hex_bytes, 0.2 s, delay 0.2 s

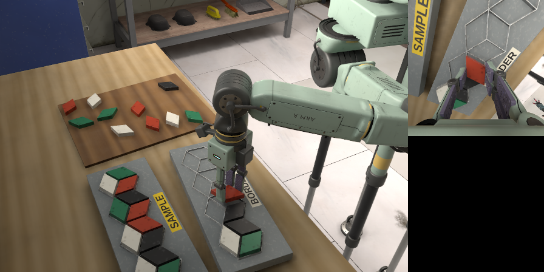R 50 641 607, 0 100 0, 65 0 76, 37. Camera 712, 0 63 78, 100 0 0

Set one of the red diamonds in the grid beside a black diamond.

802802859800800800FF2
